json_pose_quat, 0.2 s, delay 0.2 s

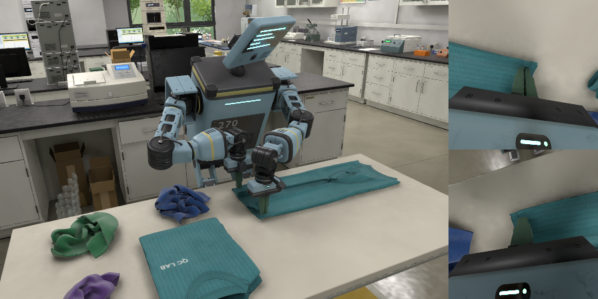R 331 -101 831, 1 1 -100, 1 100 1, 0. L 548 -100 830, 0 0 -100, 0 -100 0, 2. Base. Camera 1528 -634 1516, -86 34 -37, 38 93 -3
{"right": {"position": [0.331, -0.101, 0.831], "rotation": [0.003, 0.003, 1.000, 0.004], "gripper": 0.000}, "left": {"position": [0.548, -0.100, 0.830], "rotation": [0.001, 1.000, -0.001, -0.001], "gripper": 0.002}, "base": [0.000, 0.000, 0.000]}

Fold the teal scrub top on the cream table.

{"right": {"position": [0.333, -0.094, 0.829], "gripper": 0.052}, "left": {"position": [0.546, -0.092, 0.828], "gripper": 0.052}}
